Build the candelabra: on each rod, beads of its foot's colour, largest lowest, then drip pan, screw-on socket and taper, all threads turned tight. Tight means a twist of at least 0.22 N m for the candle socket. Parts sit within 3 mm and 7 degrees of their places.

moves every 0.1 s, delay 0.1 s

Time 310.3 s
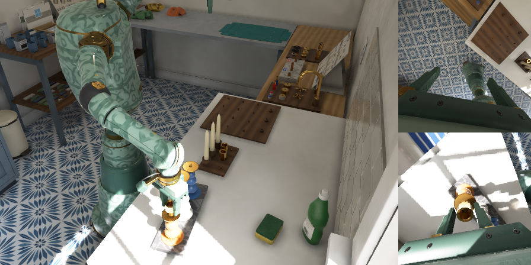C536 R479691420500600501415500553043e422616462 L513611678501600500502500400110e448572706

R500500500500447500500
R500499500500447500500
R500499500500447500500
R500500501500447499500
R499500501500447499500e498496499
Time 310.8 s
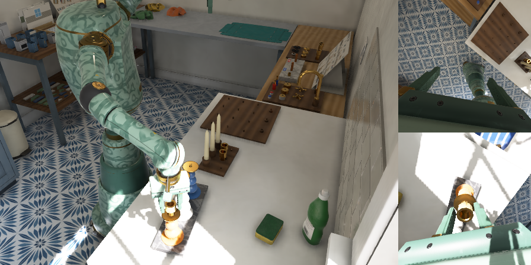C536 R479691420500600500410500457043e422616462 L513611678501600500502500400110e448572706

R499500500500447500500
R500499499500447500500
R500500500500447500500
R500500500500447500500
R499500500500447500500
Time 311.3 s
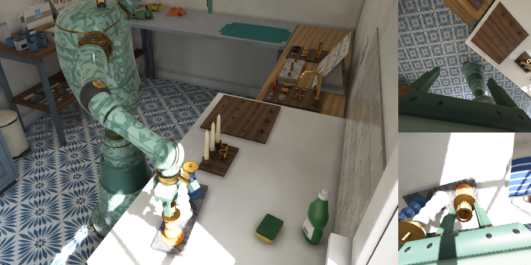C536 R479691420500600500489500401043e423616462 L513611678501600500502500400110e448572706

R499499500500447500500
R500499500500447500500
R500499501500447500500
R500500501500447500500
R499500500500447500500
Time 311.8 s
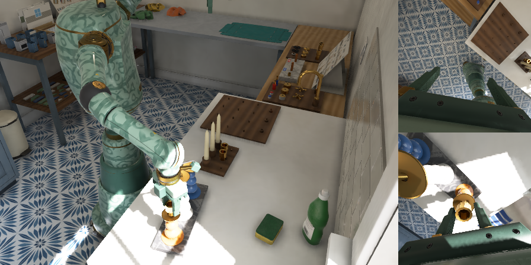C536 R479691421500600500578500438043e422616462 L513611678501600500502500400110e448572706

R499499500500447500500
R500499500500448500500
R500500500500455500500
R500500500500464500483
R499500500500478500500
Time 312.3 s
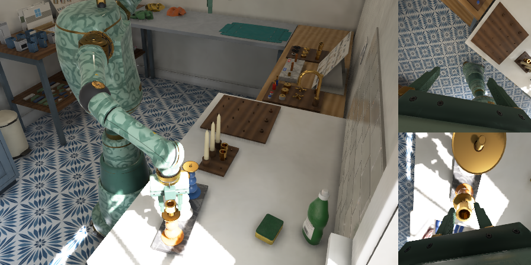C536 R479691421500600500597500525043e422616461 L513611678501600500502500400110e448572706

R499499500500492500500
R500499500500498500500
hold
R500499500500500500492
hold
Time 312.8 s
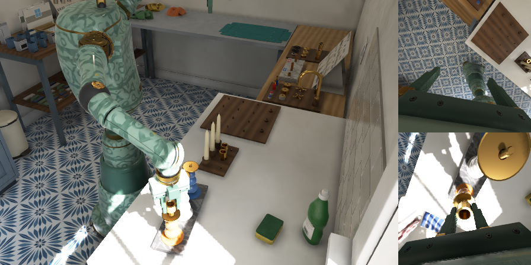C536 R479691420500600500592500538033e422616461 L513611678501600500502500400110e448572706

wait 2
R500500500500515500500
R500500500500531500500
R500500500500543500500
R500500500500550500500
R500500500500553500500
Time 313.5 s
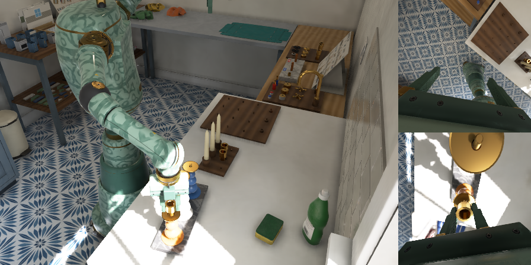C536 R479691420500600500599500489033e422616462 L513611678501600500502500400110e448572706

R500500500500554500500
R500500500500554500500
R501500500500554500500
R501500500500554500500
R501500500500554500500
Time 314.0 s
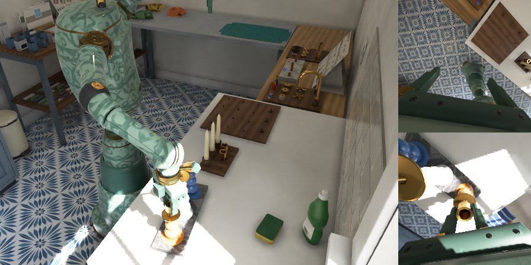C536 R479691421500600500542500409033e422617462 L513611678501600500502500400110e448572706

R501500499500554500500
R501500499500554499500
R501500499500554500500
R501500499500554500500
R501500499500554499500
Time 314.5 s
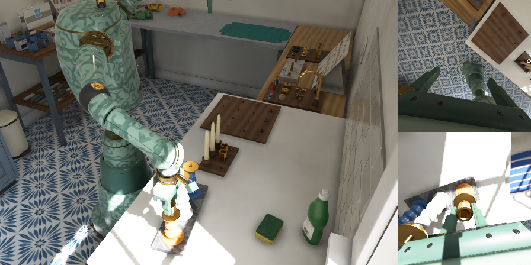C536 R479691421500600501444500417033e422617462 L513611678501600500502500400110e448572706

R501500499500554500500
R501500499500554500500
R501500498499554500500e502497500
R501500498499554500500
R500500498499555500500
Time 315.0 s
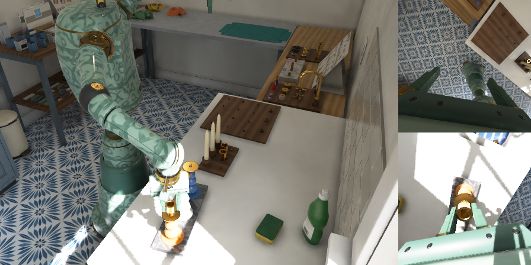C536 R479691421500600501400500505033e422617462 L513611678501600500502500400110e448572706

R500500498499554500500
R500500498500554500500
R500500498500554500500
R500500499500554500500
R500500499500554500500
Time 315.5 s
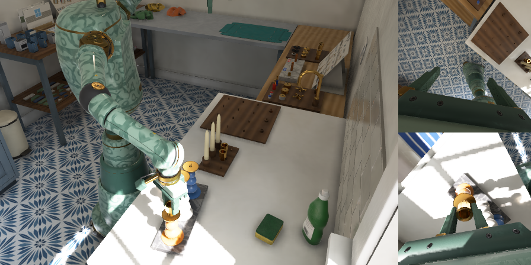C536 R479691421500600501452500588033e422617462 L513611678501600500502500400110e448572706

R500500499500554500500
R499500499500554500500
R499500499500553500500
R500500499500546500500
R500500499500537500500
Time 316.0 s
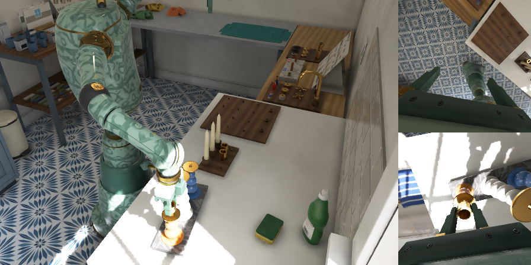C536 R479691421500600500549499587033e422617461 L513611678501600500502500400110e448572706

R500500500500521500500
R500500500500507500500
hold
hold
R499500500500496500510
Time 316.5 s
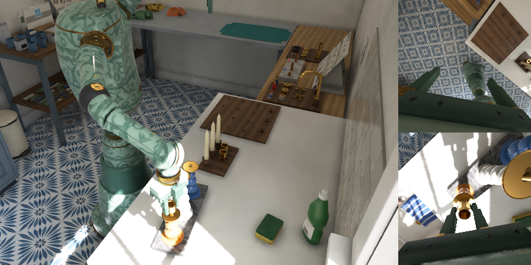C536 R479691421500600500570499571033e422617461 L513611678501600500502500400110e448572706

R499500500500490500500
R500499500500480500500
R500499500500470500500
R500499500500459500500
R499500500500450500500
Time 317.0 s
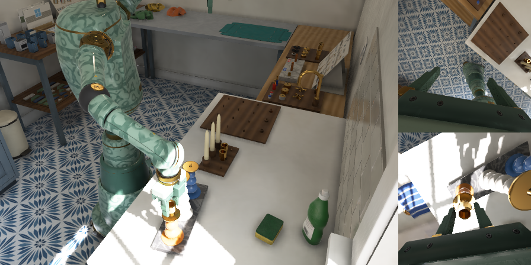C536 R479691421500600500539499592043e422617462 L513611678501600500502500400110e448572706

R499500500500447500500
R500500500500447500500
R500500500499447500500e501496499
R500500501499447500500
R499499501500447500500
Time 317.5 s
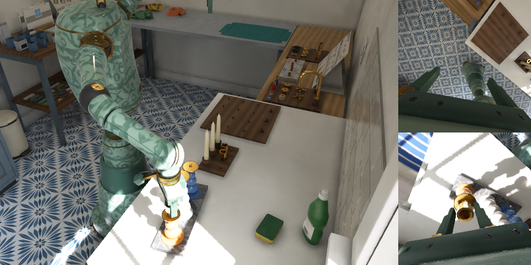C536 R479692420501600500443500582043e422616461 L513611678501600500502500400110e448572706

R499499500500447501500
R499499499500447500500
R500500500500447500500
R500500500500447500500
R500499500500447500500
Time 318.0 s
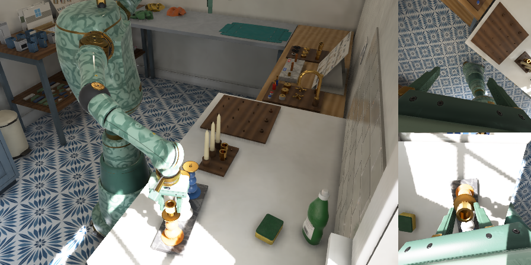C536 R479691421500600500400500496043e422617462 L513611678501600500502500400110e448572706

R500499500500447500500
R499500500500447500500
R499500500500447500500
R500500500500447500500
R500499501500447500500
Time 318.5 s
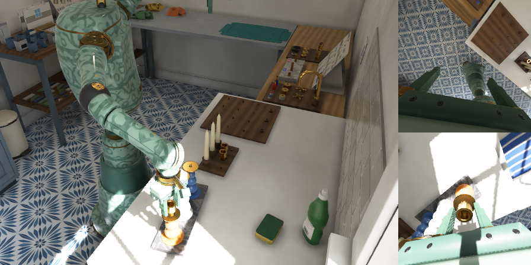C536 R479691420500600500451500413043e422617462 L513611678501600500502500400110e448572706

R500499501500447500500
R499500500500447500500
R499500500500446500500
R500499500500447500500
R500499500500448500500
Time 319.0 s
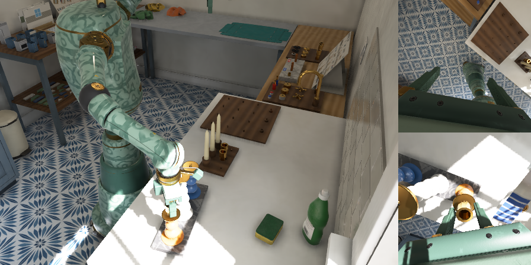C536 R479691421500600500548500412043e422617461 L513611678501600500502500400110e448572706

R500500500500447500500
R499500500500447500500e502497499
R499500500500447500500
R500499500500448500500
R500500500500454500500
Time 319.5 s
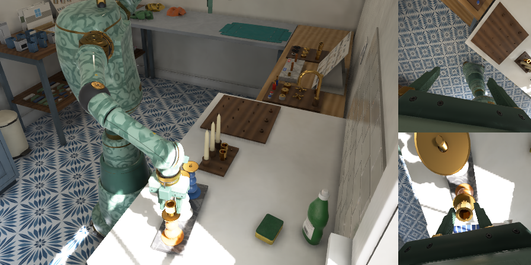C536 R479692421500600500600500494043e422616461 L513611678501600500502500400110e448572706

R500499500500464500483
R500499500500479500500
R500499500500491500500
hold
R500499500500500500492
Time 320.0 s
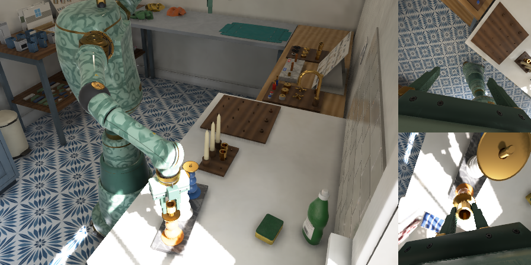C536 R479691420500600500592500539033e422616461 L513611678501600500502500400110e448572706

hold
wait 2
R500499500500515500500
R500499500500531500500
R500499500500543500500
R500500500500550500500
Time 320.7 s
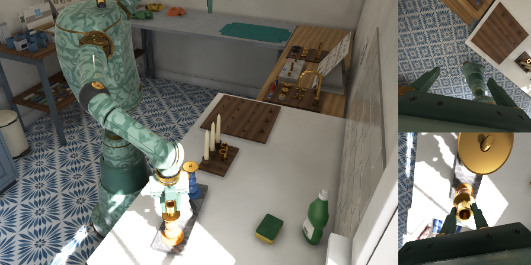C536 R479692420500600500600500499033e422616462 L513611678501600500502500400110e448572706

R500500500500553500500
R500500500500554500500
R500500500500554499500
R500500500500554499500
R501500500500554499500
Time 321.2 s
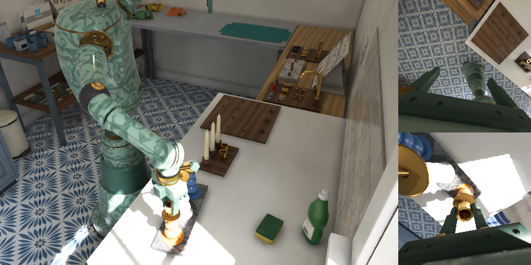C536 R479692421500600500551500414033e422617461 L513611678501600500502500400110e448572706

R501500500500554499500
R501500500500553499500
R501500499500554499500
R501500499500554499500
R501500499500554499500e501497499
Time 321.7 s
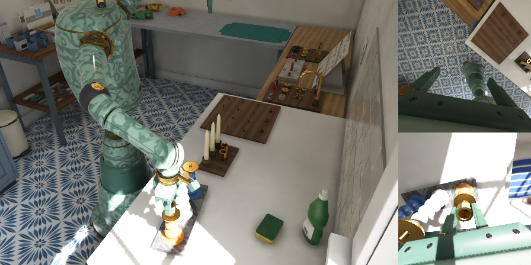C536 R479692421500600501453501412033e422617462 L513611678501600500502500400110e448572706

R501500499499554499500
R501500499499554500500
R501500499499554500500
R500500499499554500500
R500500498499554500500
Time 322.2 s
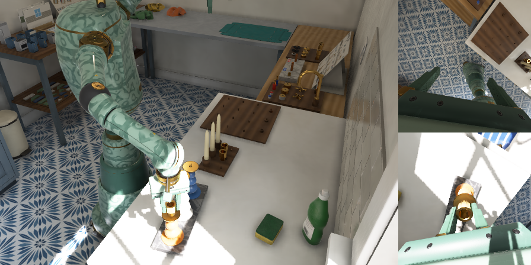C536 R479692421500600501400500494033e422617462 L513611678501600500502500400110e448572706

R500500498499554500500
R500500498499554500500
R500500499499554500500
R500500499499554500500
R500500499500554500500
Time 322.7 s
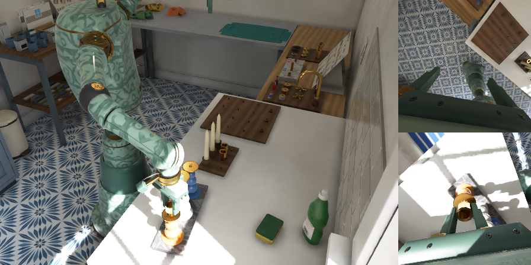C536 R479692421500600501443500582033e422617461 L513611678501600500502500400110e448572706

R499500499500554500500
R499500499500554500500
R499500499500554500500
R499499499500553500500
R499500500500546500500
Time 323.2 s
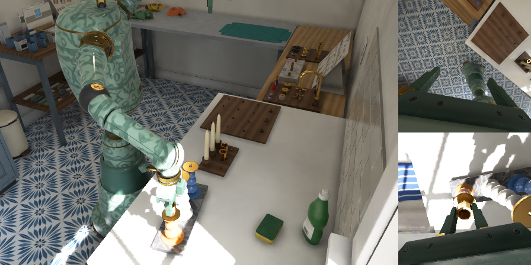C536 R479692421501600500540499591033e422618461 L513611678501600500502500400110e448572706

R499499500500537500500
R499499500500521500500
R500499500500507500500
hold
hold
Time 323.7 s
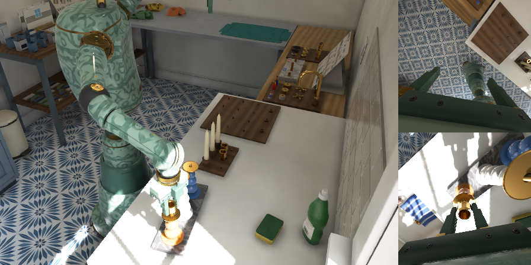C536 R479692421500600500569499572033e422618461 L513611678501600500502500400110e448572706

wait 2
R499499500500496500510
R499499500500491500500
R499500500500480500500
R500500500500469500500
R500500500500459500500
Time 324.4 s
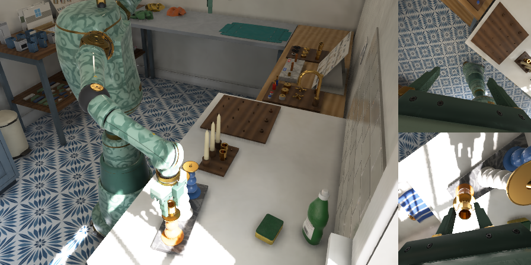C536 R479692421501600500552499586043e422618461 L513611678501600500502500400110e448572706

R500500501500451500500
R499500501500447500500
R499499500499447500500
R500499500499447500500
R500500500500447501500
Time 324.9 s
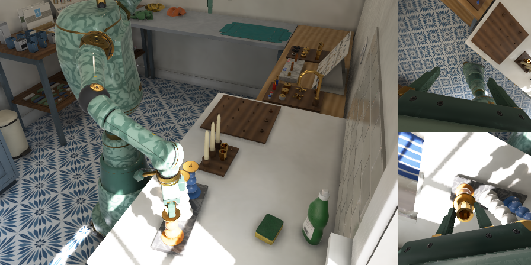C536 R479692421501600500461500592043e421618461 L513611678501600500502500400110e448572706

R500500500500447501500
R500500500500447500500
R499500501500447500500
R499499500500447500500
R500499500500446500500
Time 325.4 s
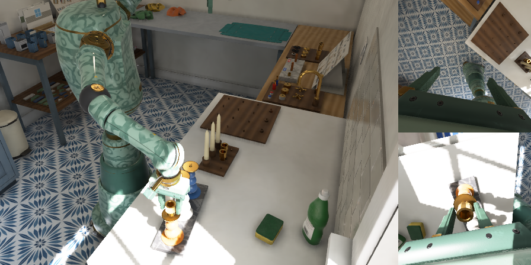C536 R479692421500600500401500516043e422618462 L513611678501600500502500400110e448572706

R500500500500447500500
R500500500500447500500
R499499500500447500500
R499499500500447500500
R500500500500447500500
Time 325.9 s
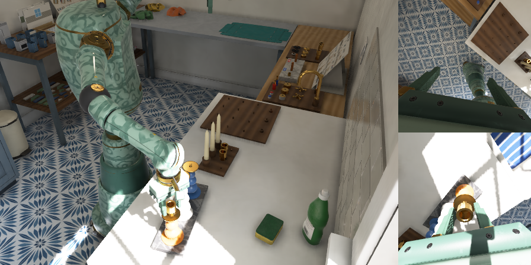C536 R479692421500600500434500425043e422618461 L513611678501600500502500400110e448572706

R500500500500447500500
R500499500500447500500
R499499500500447500500
R499500501500447500500e501496499
R500500500500447500500
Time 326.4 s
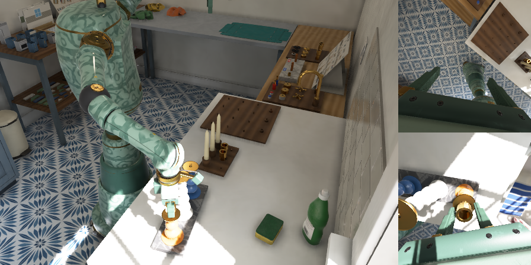C536 R479692421500600500529500404043e422617461 L513611678501600500502500400110e448572706

R500499500500446500500
R499500500500447500500
R499499500500447500500
R500499500500447500500
R500500500500448500500
